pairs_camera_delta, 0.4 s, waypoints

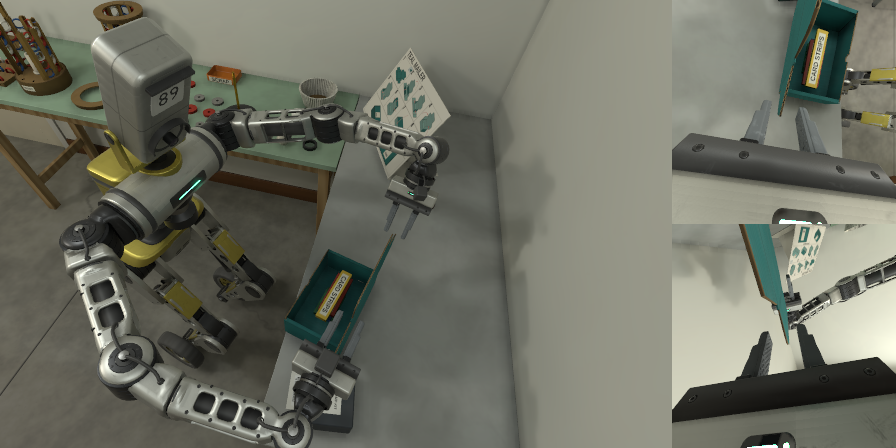R 24 189 689, 44 -69 58, -89 -41 20, 34. L 148 14 887, -30 85 43, -88 -42 20, 34. Base. Camera 907, 7 -61 -79

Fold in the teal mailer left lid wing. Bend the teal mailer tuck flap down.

R: position x=+12 y=-19 z=+15 rotation rx=-0.2 ry=+0.1 rz=-0.1 | L: position x=-9 y=+27 z=+13 rotation rx=-0.3 ry=+0.0 rz=+0.1 | base forward=+0 left=+0 turn_left=+0.0
